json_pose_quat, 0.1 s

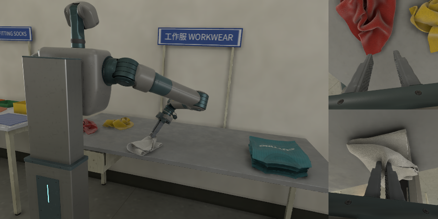R 492 -236 873, -43 40 -81, -69 -72 1, 9. L 590 269 972, 0 0 -100, 82 -58 0, 46. Base. Camera -874 -691 1375, 94 26 -22, 28 -96 5
{"right": {"position": [0.492, -0.236, 0.873], "rotation": [0.113, -0.882, 0.354, 0.290], "gripper": 0.009}, "left": {"position": [0.590, 0.269, 0.972], "rotation": [0.001, -0.889, -0.459, -0.001], "gripper": 0.046}, "base": [0.000, 0.000, 0.000]}

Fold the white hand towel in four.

{"right": {"position": [0.498, -0.243, 0.860], "rotation": [0.121, -0.868, 0.360, 0.319], "gripper": 0.008}, "left": {"position": [0.590, 0.269, 0.971], "rotation": [0.000, -0.889, -0.459, -0.001]}, "base": [0.000, 0.000, 0.001]}
